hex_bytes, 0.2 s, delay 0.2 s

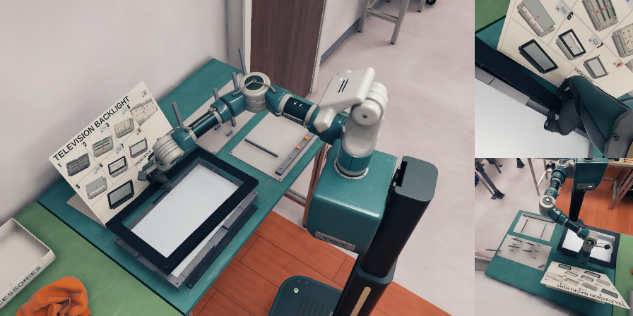R -268 1139 842, 16 98 -13, -78 21 59, 17, tips 17 24 107, 17 68 108, 7 45 62, -10 43 56, -22 42 51. Base. Camera 1205, -1 76 65, 100 1 0

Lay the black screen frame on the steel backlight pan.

8137FC8077FD7F77E4FB0800800800800800800800800800800800800800800800800800800
